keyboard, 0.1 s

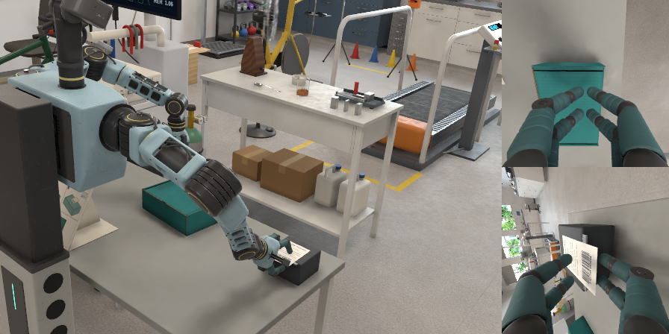R 144 884 1342, 51 57 64, -36 82 -45, 35, tips 18 -26 131, 19 26 131, -19 25 131, -19 -25 132. L -208 812 1777, 0 100 0, 70 0 71, 3, tips 19 10 131, 19 -10 131, -19 -10 131, -19 9 131. Base. Camera 968, 3 41 91, 100 -7 0

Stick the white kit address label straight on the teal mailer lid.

R> r1 x9 thumb 0 2 0 index 0 -3 0 middle 0 -3 0 ring 0 3 0
